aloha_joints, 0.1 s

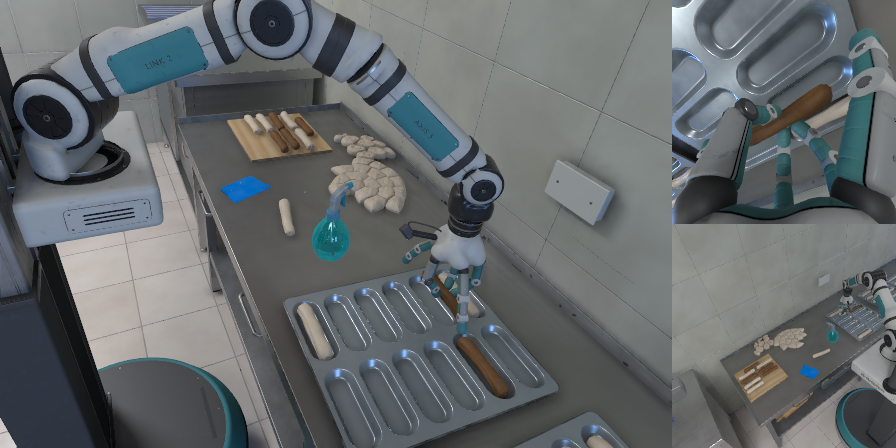R joints 26 58 71 0 51 -25, 652 -292 843, 0 0 -100, 100 -4 0, 21, tips 0 -19 147, 99 -33 140, 11 14 147, -11 14 147, -99 -32 140. Torso joints 700. Base. Camera 121 -796 1467, 39 72 -58, 90 -42 8
[0.461, 1.011, 1.244, 0.006, 0.885, -0.428, 0.13, 0.000, -0.019, 0.147, 0.099, -0.033, 0.140, 0.011, 0.014, 0.147, -0.011, 0.014, 0.147, -0.099, -0.032, 0.140, 0.700, 0.000, 0.000, 0.000]

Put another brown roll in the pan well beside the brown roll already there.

[0.557, 1.028, 1.214, 0.000, 0.897, -0.519, 0.04, 0.000, -0.013, 0.145, 0.099, -0.033, 0.139, 0.010, 0.011, 0.145, -0.009, 0.010, 0.145, -0.100, -0.032, 0.140, 0.700, 0.000, 0.000, 0.000]
